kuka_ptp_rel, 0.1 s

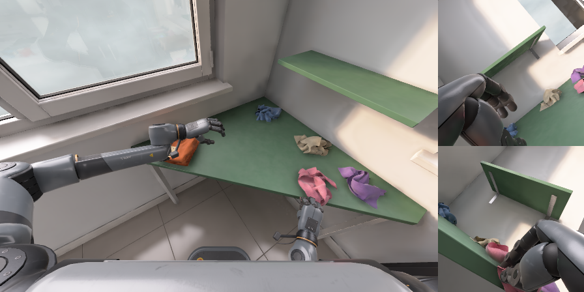R joints -35 52 -36 103 -91 -74 140, 338 -356 789, 72 -38 -58, 51 -28 82, 0, tips 17 39 124, 24 51 125, 6 52 127, -13 48 121. L joints 46 63 -73 105 8 19 54, 546 10 955, 22 -63 -75, -25 70 -67, 42, tips 16 -18 123, 26 -76 125, 6 -76 124, -15 -76 121. Torso joints 657. Base. Head 0 50. Camera 126 0 1407, 64 0 -77, 0 -100 0

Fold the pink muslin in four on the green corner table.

R: PTP_REL {A1 -0.64, A2 0.69, A3 0.59, A4 1.86, A5 1.26, A6 0.80, A7 -1.27}
L: GRIP(42.0)
